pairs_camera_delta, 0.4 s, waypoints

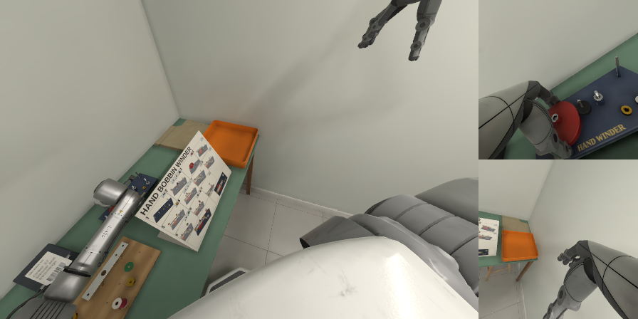R 374 -282 403, 0 66 75, -45 -68 59, 104, tips 9 -10 133, 25 112 135, 7 113 135, -11 113 131. L -554 210 742, -1 64 77, 97 19 -14, 84, tips 11 -3 134, 25 -103 137, 7 -102 135, -11 -47 60. Base. Camera 736, 0 -65 -76

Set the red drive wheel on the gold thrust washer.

R: position x=+0 y=+0 z=+0 | L: position x=+0 y=+0 z=+1 rotation rx=-0.1 ry=+0.3 rz=+0.4 grip=+4 thumb thumb_x=+0 thumb_y=+2 thumb_z=+0 index index_x=+0 index_y=-1 index_z=+0 middle middle_x=+0 middle_y=-2 middle_z=+0 ring ring_x=+0 ring_y=+1 ring_z=+0 | base forward=+0 left=+0 turn_left=+0.0
